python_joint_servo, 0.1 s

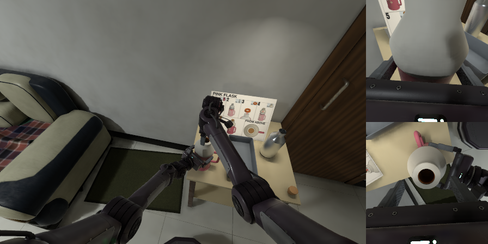R joints 36 -8 -20 61 36 -99 101, 603 -89 285, 1 0 -100, -90 43 -1, 88. L joints 23 -9 -20 30 -21 16 -13, 599 -87 139, 70 -64 -31, -68 -74 0, 105. Torso joints 915. Base. Camera 137 4 904, 67 4 -74, 5 -100 0
right.servo_j([0.629, -0.145, -0.356, 1.065, 0.625, -1.722, 1.764])
right.gripper.move(0.088)
left.servo_j([0.398, -0.151, -0.342, 0.522, -0.366, 0.274, -0.228])
left.gripper.move(0.105)
torso.move(0.915)
base.move(0.000, 0.000, 0.000)

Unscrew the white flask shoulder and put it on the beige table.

right.servo_j([0.614, -0.140, -0.338, 1.090, 0.534, -1.725, 1.840])
left.servo_j([0.390, -0.148, -0.340, 0.537, -0.369, 0.270, -0.227])
left.gripper.move(0.094)
